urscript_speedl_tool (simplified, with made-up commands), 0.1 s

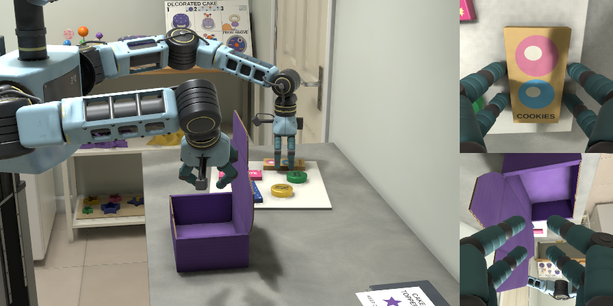R -35 454 1136, 6 77 64, -100 3 7, 20, tips 19 -18 131, 19 18 131, -19 18 131, -19 -18 131. L 151 649 1734, 0 100 0, 6 0 100, 60, tips 19 38 131, 19 -38 131, -19 -38 131, -19 38 131. Base. Camera 679, 0 34 94, 100 0 0

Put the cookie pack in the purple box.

right: speedl(in_tool([0.000, 0.000, 0.000, 0.00, 0.00, 0.00]), a=5)
right: rq_move(209)
right: set_thumb([0.000, 0.000, 0.000])
right: set_index([0.000, 0.000, 0.000])
right: set_middle([0.000, 0.000, 0.000])
right: set_ring([0.000, 0.000, 0.000])
left: speedl(in_tool([0.000, 0.000, 0.000, 0.00, 0.00, 0.00]), a=5)
left: rq_move(161)
left: set_thumb([0.000, -0.012, 0.000])
left: set_index([0.000, 0.013, 0.000])
left: set_middle([0.000, 0.013, 0.000])
left: set_ring([0.000, -0.013, 0.000])
set_base([0.000, 0.000, 0.00])
